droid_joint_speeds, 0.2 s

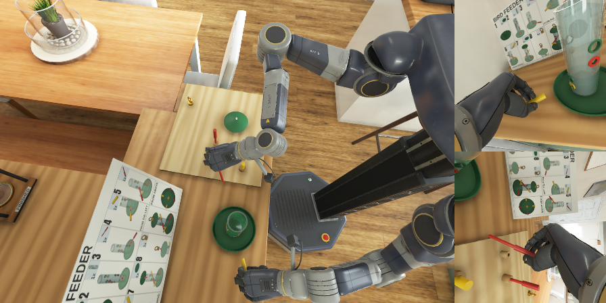R joints 21 91 -102 98 38 -80 52, 550 -90 127, 25 -49 -83, 91 42 2, 8, tips 15 33 124, 21 57 125, 4 56 125, -12 51 122, -28 53 109. L joints 84 17 -74 114 24 -68 8, 486 261 59, 22 -16 -96, -97 -11 -21, 8, tips 15 -35 125, 21 -58 126, 4 -58 125, -12 -53 121, -28 -55 109. Torso joints 572. Base. Camera 560 207 829, -7 -42 -91, -99 10 3

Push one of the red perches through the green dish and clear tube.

[0.14, -0.20, 0.22, -0.16, 0.32, 0.22, 0.10, 1.00, 0.000, 0.000, 0.000, 0.000, 0.000, 0.000, 0.000, 0.000, 0.000, 0.000, 0.000, 0.000, 0.000, 0.000, 0.000, 0.01, -0.02, -0.01, -0.01, -0.01, 0.01, -0.02, 1.00, 0.000, 0.000, 0.000, 0.000, 0.000, 0.000, 0.000, 0.000, 0.000, 0.000, 0.000, 0.000, 0.000, 0.000, 0.000, 0.005, 0.000, 0.000, 0.00]
